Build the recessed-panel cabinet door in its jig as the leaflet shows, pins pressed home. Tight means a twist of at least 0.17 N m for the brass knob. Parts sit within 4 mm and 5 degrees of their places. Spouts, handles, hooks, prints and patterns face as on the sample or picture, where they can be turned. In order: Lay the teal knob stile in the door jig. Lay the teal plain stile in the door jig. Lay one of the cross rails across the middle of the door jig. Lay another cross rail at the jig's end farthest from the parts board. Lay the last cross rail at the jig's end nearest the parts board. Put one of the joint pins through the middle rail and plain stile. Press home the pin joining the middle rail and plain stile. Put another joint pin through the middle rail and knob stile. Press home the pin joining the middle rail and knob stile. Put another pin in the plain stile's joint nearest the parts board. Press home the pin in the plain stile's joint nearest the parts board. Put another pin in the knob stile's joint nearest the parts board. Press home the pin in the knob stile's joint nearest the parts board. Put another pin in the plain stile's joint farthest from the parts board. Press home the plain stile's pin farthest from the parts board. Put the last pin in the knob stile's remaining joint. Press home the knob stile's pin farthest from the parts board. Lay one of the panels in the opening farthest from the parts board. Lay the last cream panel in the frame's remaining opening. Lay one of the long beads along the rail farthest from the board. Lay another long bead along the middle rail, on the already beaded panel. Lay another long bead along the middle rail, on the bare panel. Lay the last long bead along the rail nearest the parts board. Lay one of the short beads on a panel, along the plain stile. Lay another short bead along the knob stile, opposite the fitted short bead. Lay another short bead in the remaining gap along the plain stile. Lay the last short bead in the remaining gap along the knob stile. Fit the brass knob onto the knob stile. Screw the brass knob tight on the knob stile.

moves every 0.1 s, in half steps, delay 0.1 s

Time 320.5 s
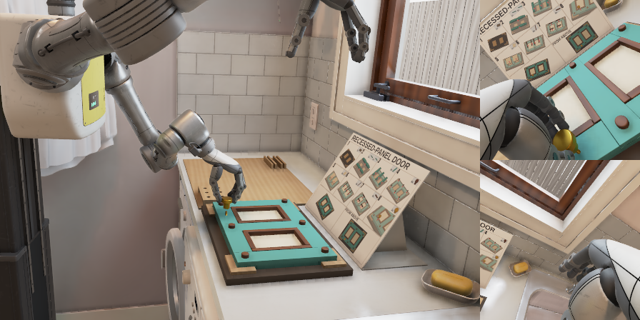C516 R543506459500600500600500495103t509490633i525612635m507613635r489613631e469494400 L500613545500600500402500479024t515468634i525428635m506428635r488433632e439602610

L498510504t499477492
L498510504t499477492
L497508503t499477492
L497508501t499477492
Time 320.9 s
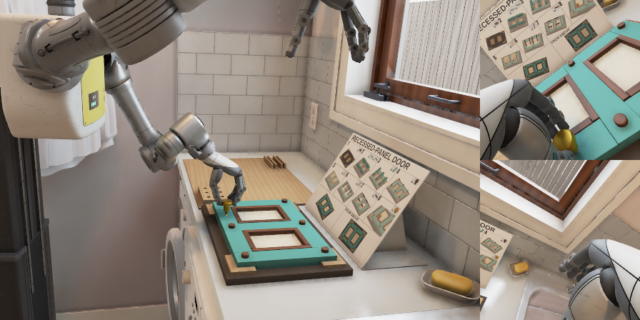C516 R543506459500600500600500495103t509490633i525612635m507613635r489613631e469494400 L500616545500600500402500479024t515468634i525428635m506428635r488433632e438602611

L497506501t499477492
Lt499477492
Lt499477492
Lt498477492i499515495
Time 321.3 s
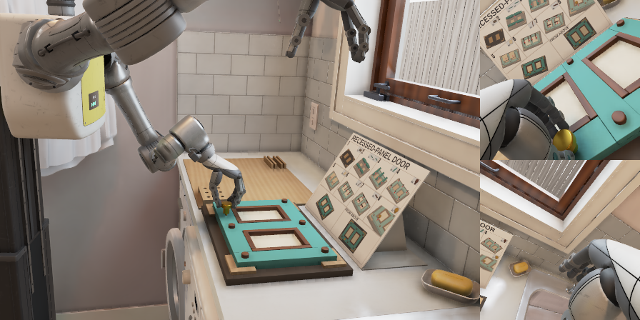C516 R543506459500600500600500495103t509490633i525612635m507613635r489613631e469494400 L500617545500600500402500479024t515468634i525428635m506428635r488433632e437602611

Lt498477492
L497500501t498480493i499514496
L497504501t498481494i498513496m500507497
L499506502500522500500t497482495i498512497
